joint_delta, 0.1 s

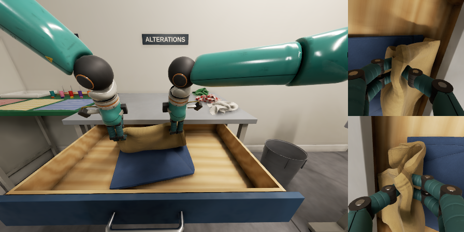R joints 86 31 -71 84 46 -71 -116, 603 2 782, 47 10 -88, -86 -19 -48, 4, tips 0 -10 144, 12 11 145, -12 11 145. L joints 118 51 -125 104 -124 47 111, 573 196 782, 47 10 -88, 86 19 48, 3, tips 0 0 143, 12 -21 146, -12 -21 146. Torso joints 430. Base. Head 0 23. Camera 195 0 1001, 92 0 -39, 0 -100 0

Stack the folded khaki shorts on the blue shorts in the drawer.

R467515486549475499529496t500521488i500482492m500484493 L464488512535447537566497t500478485i500520492m500521492 B500500500 E499500
